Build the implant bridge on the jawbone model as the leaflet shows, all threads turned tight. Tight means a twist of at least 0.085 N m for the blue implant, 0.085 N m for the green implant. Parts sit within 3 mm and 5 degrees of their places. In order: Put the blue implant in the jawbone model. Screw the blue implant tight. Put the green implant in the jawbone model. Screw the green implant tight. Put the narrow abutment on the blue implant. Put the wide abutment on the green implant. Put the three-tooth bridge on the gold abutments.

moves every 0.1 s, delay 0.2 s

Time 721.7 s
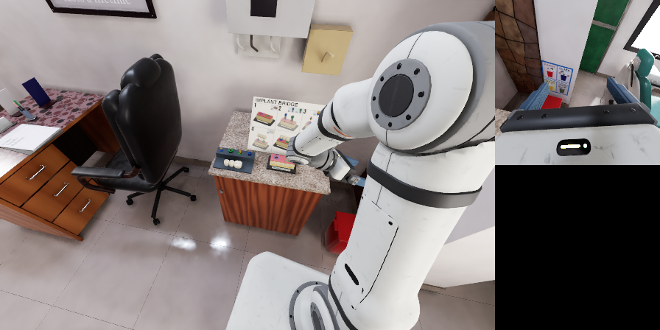C550 R590617340593535490500472404110e541522291

hold
B504500503
B513500510
B523500521
B532501532
B538501540
R499500500 B540502544
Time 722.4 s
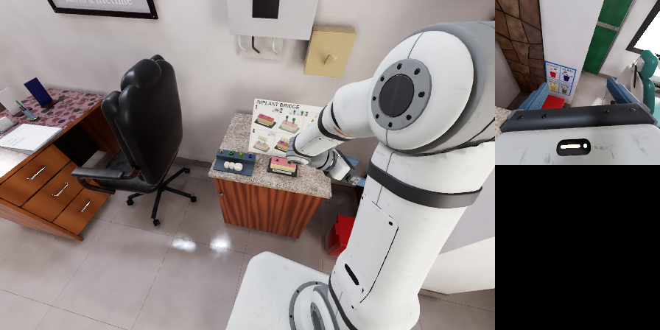C550 R590617340593535490500472404110e541522289

B536502542
B528502535
B516503523
R500499498
R500499498
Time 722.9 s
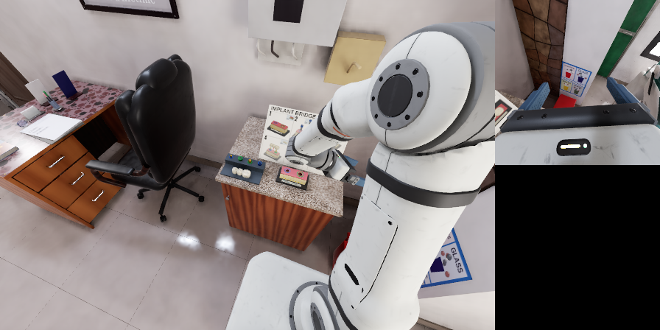C551 R590617340593535490500471404110e541522290

hold
hold
hold
hold
R497502503502501501460 B500500500
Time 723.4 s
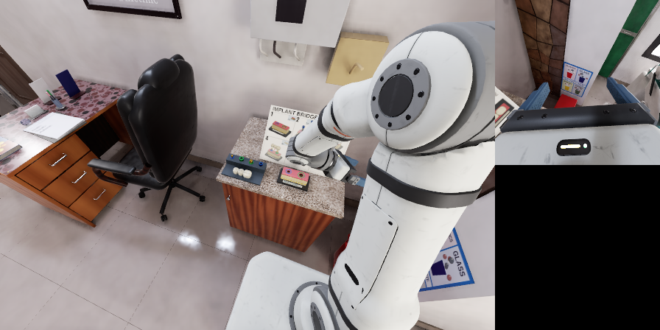C551 R590617340593535490500472404110e541522290

R492506509504502503460
R484511517508503505460
R478515525512505507460
R470520533517509510460
R464525540521513513460
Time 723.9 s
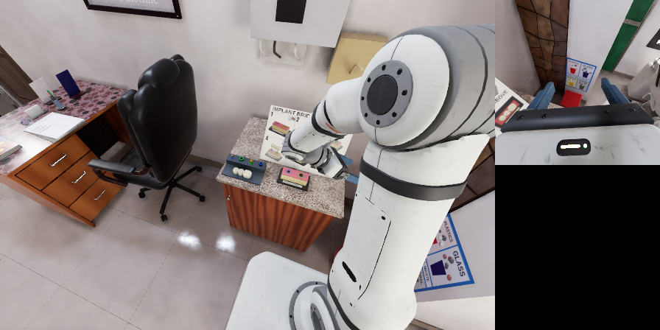C550 R585620345591541490498480402085e540523293

R461527543525517515467
R461528544527521517500
R461528544527524519500
R461529544526526519500
R461530544524528519500
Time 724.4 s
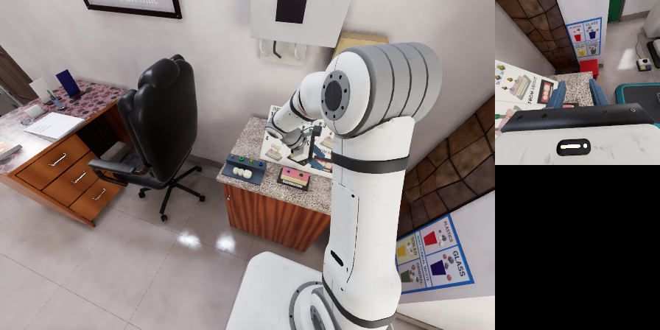C550 R563635370570570488463522410038e535532309

R461531544522529519500
R461531543520530519500
R462532543518531519500
R463534542516532518500
R464536540514532517500
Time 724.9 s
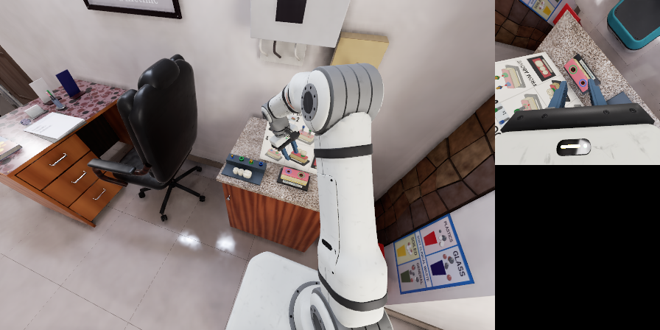C550 R542652393536593491415528456038e534544323

R468535536511530516500
R473532530509526514500
R480528523506522512500
R485523517504517509500
R491516511503512506500
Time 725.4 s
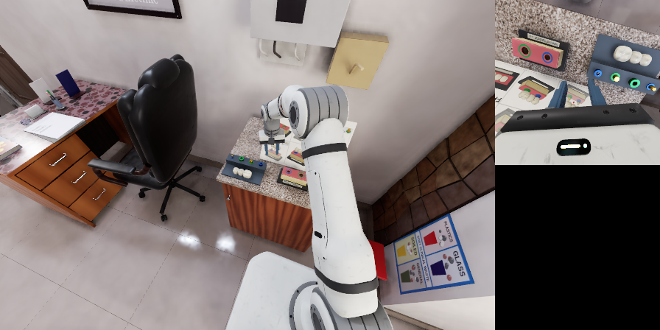C550 R526670411507600498401507508038e533559336

R495510506502507504500
R498504502501504502500
hold
hold
hold
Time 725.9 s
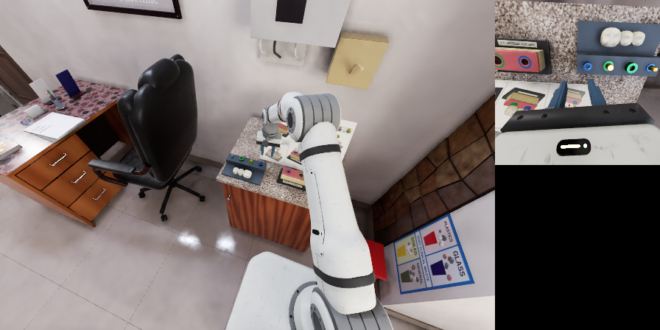C550 R523675414500600500402500522038e533563338

R500500500
R498504500
R494510498
R490517497
R487523495
R487526495
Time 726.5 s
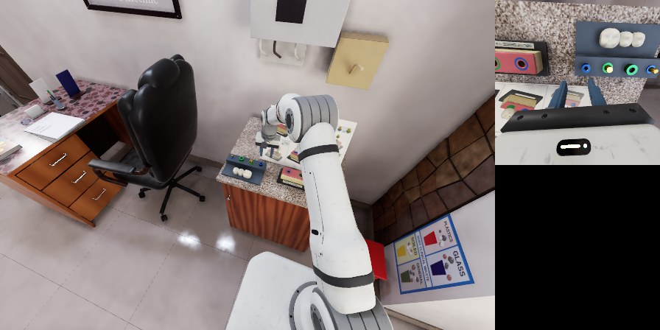C550 R520679413500600500402500521038e532565339

R489527496
R493524497
R497517499
R499509500
hold
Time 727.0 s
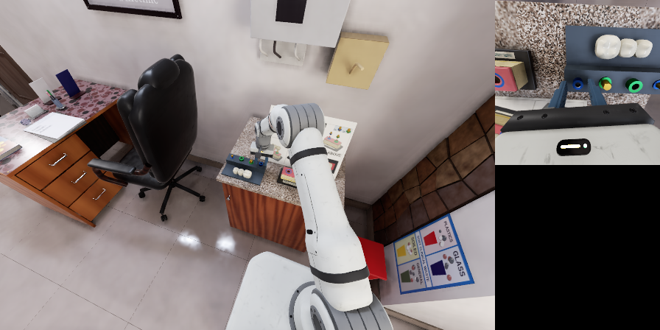C550 R516692412500600500402500521038e529573342

hold
R500499500500500500462
hold
R500500500
hold
hold
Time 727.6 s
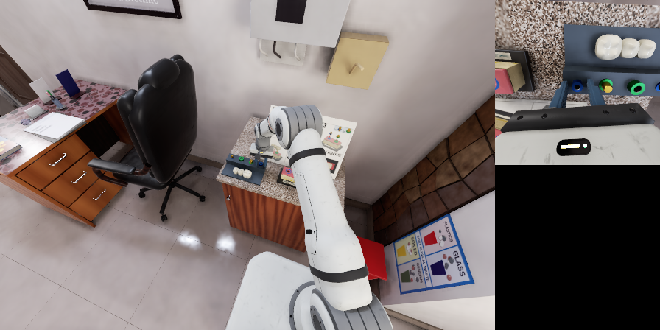C550 R516692412500600500402500521031e529573342

hold
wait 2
R500497499
R500494499
R500489500
R500485500500499500500
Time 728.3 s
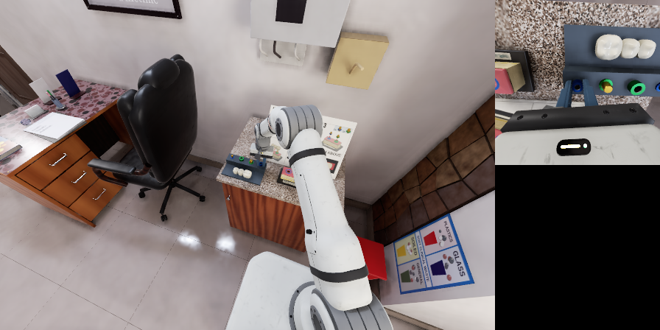C550 R516692412500600500402500521019e529572342

R500480500500497501500
R500477500500494500500
R501478500500485500500
R502481499500474500500
R507484497500462500500
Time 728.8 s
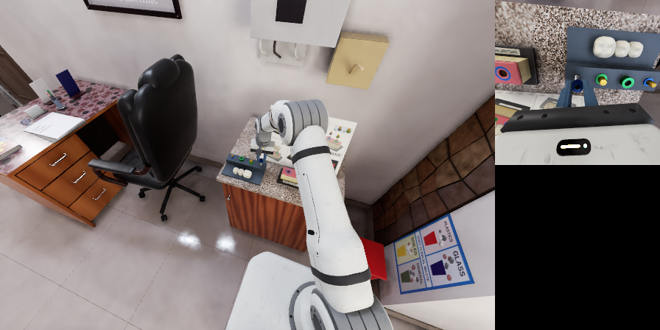C550 R516682412500600501401500514019e529566339

R513486495500453500500
R520489492500448500500
R526492489500446500500
R530495488500445500500
R532498487500445499500
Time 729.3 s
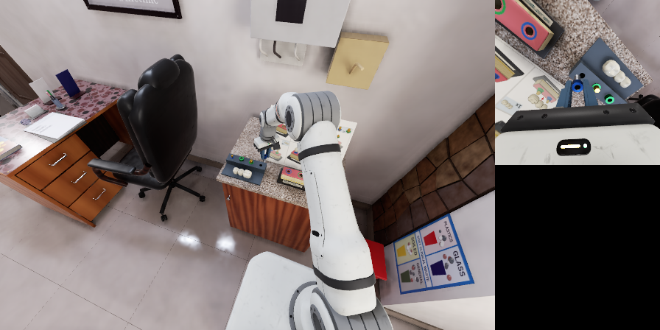C550 R521675410500600500416500446019e533560336

R532499487500445499500
R530500487500445500500
R527500489500445500500
R525501490500445500500
R521502491500445500500
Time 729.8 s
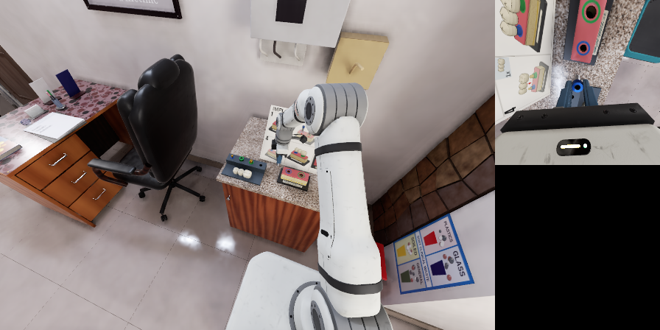C550 R538674403500600500503500400019e541554333

R518502493500446500500
R513503494500451500500
R510504496500459500500
R506504498501471500500
R503503499501483500500
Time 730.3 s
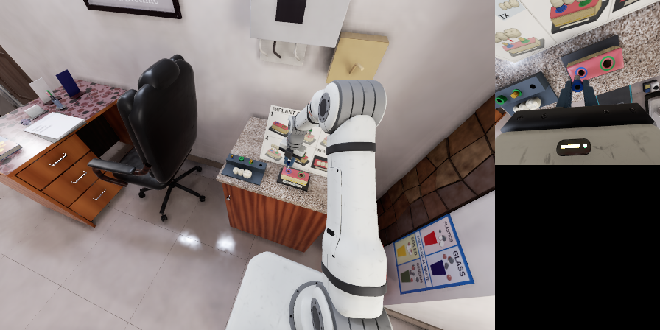C550 R549676398500600500589500454019e548553332

R501501499500492500500
hold
hold
R500501500
R500504500
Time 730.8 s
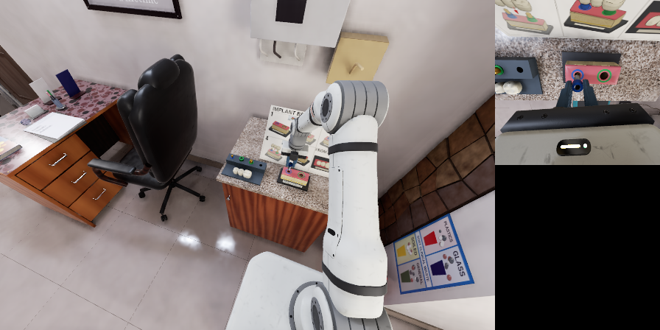C550 R550677398500600500597500476019e548553332

R500507500
R500510499
R500513499
R500514500
R500512500
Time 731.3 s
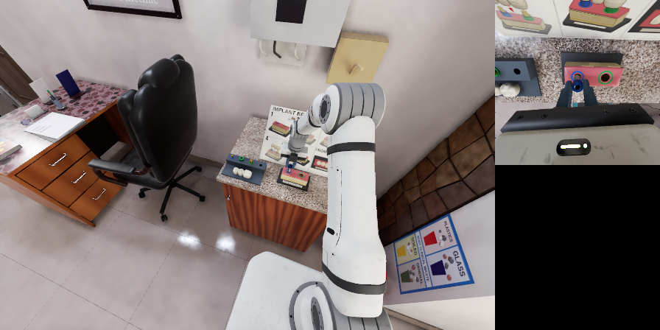C550 R550680398500600500597500476019e548554333

R500510500
R500508500
R500505500
hold
hold
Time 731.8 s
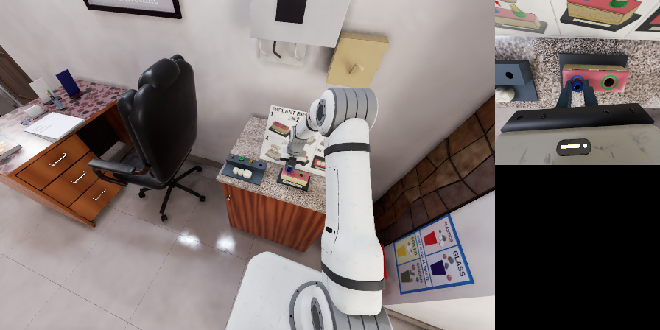C550 R550686398500600500597500476019e548558336

R500501500500523500500
R500501500500546500500
R500501500500555500500
R500501500500556500500
R500501501500556500500
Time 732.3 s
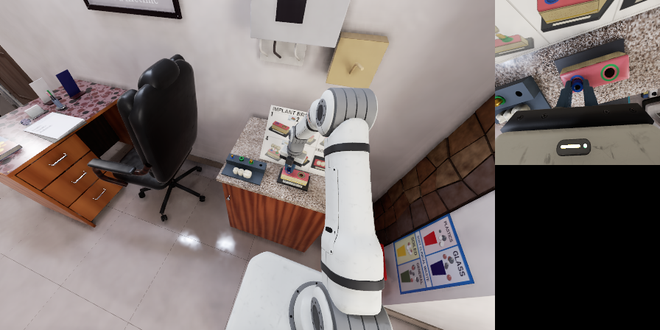C550 R550686398500600500571500429019e548558336

R500501501500557500500
R500501501500557500500
R501501501500556500500
R501501501500556500500
R501501501500557500500
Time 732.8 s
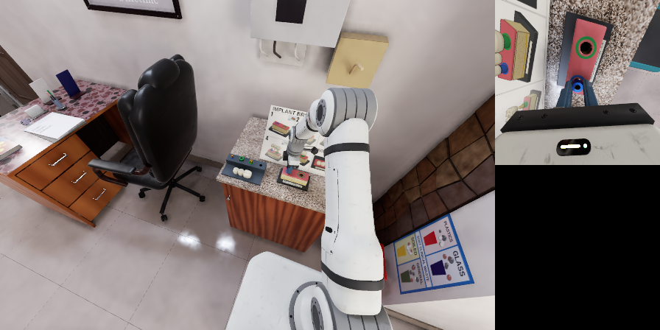C550 R550686398500600500474500403019e548559336

R501501501500557500500
R501501501500556500500
R501501501500556500500
R501501500500556500500
R501501500499557500500
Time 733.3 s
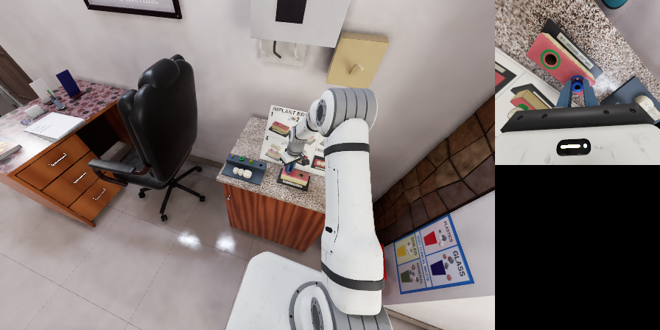C550 R550687398500600500403500474019e548559336

R501501500499557500500
R501501500500556500500
R501501500500556500500
R501501500500556500500
R501501500500556500500
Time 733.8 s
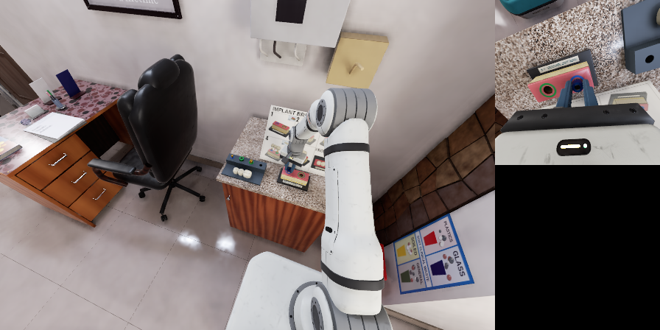C550 R550687398500600500429500571019e549559336

R501501500500556500500
R501501500500556500500
R501501500500556500500
R501501500500556500500
R501501500500556500500
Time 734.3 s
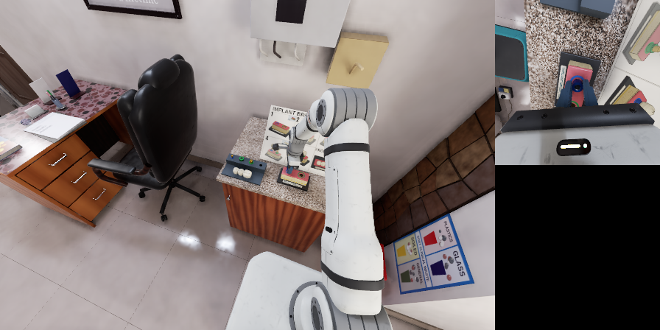C550 R550687398500600500516500599019e549559336

R500501500500556500500
R500501500500556500500
R500501500500552500500
R500501500500532500500
R500501500500511500500
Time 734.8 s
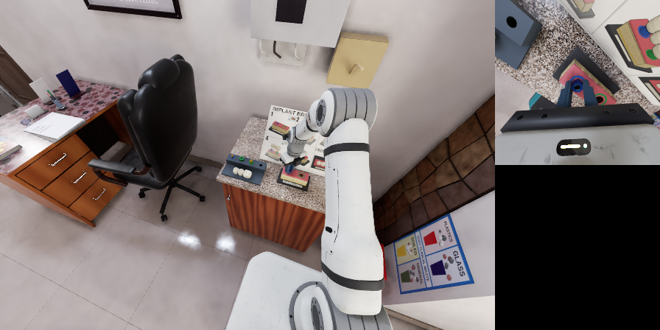C550 R550687398500600500596500527019e548559336

hold
hold
R501500500500500500510
R501500500500496500500
R501500500500476500500
R500499500500455500500
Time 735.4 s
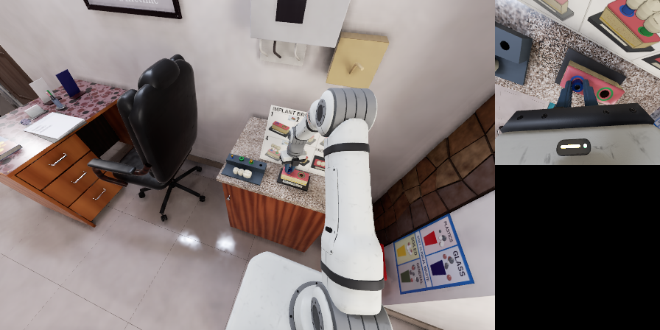C550 R550687398500600500598500518021e548559336

R499499500500446500500
R499499500500445500500
R500500500500444500500
R500499500500444500500
R500499500500444500500
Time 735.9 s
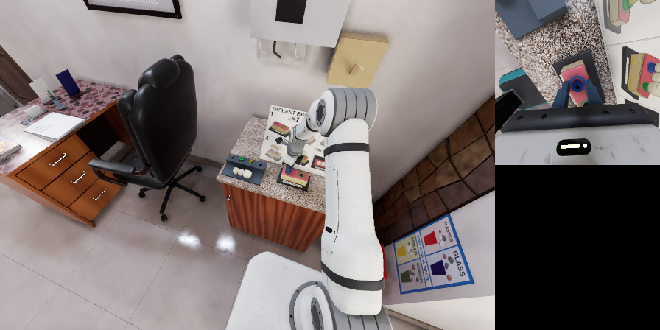C550 R550687398500600500551500586029e548559336

R500499500500444500500
R500500500500444500500
R500500500500445500500
R500500500500445500500
R500499500500444500500
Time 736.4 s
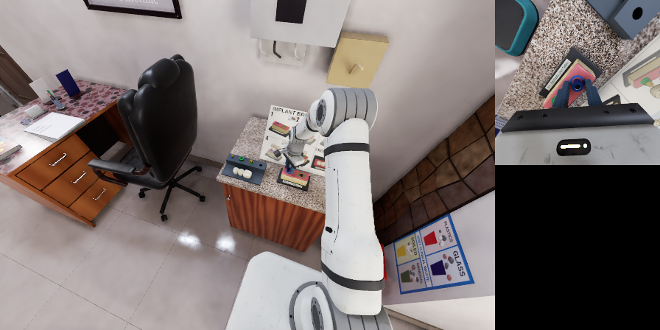C550 R550687398500600500442500582029e548559336

R500499499500444500500
R500499499500444500500
R500500500500444500500
R500500500500444500500
R500499500500444500500
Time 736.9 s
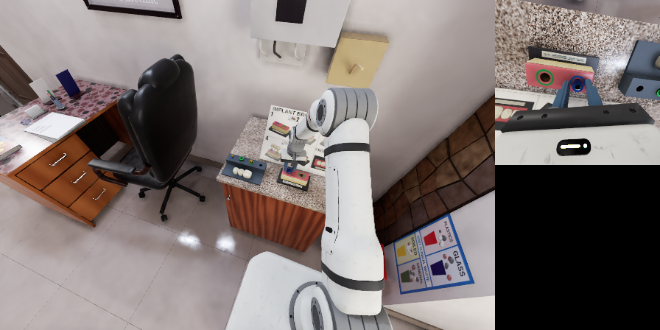C550 R550687398500600500400500490029e548558336

R500499500500444500500
R500499500500445500500
R500500500500445500500
R500499500501444500500
R500499500501448500500
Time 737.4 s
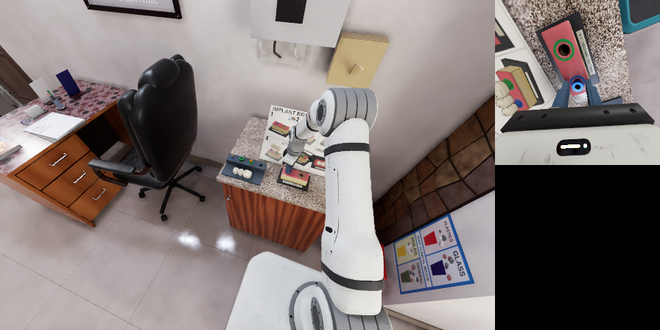C550 R550686398500600500449500414029e548558336

R500499500500467500500
R500500500
hold
R500500500500500500471
hold
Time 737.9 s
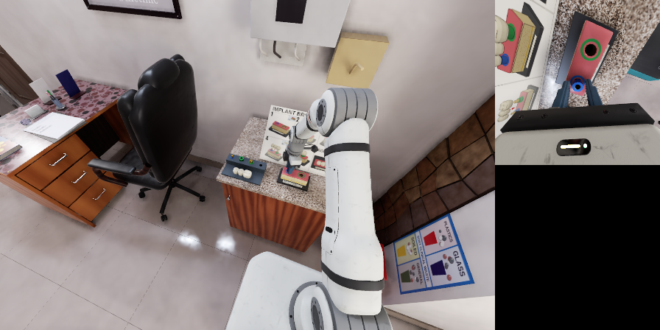C550 R550686398500600500507500400029e548558336

hold
hold
R500500500500504500500
R500500500500524500500
R500500500500544500500
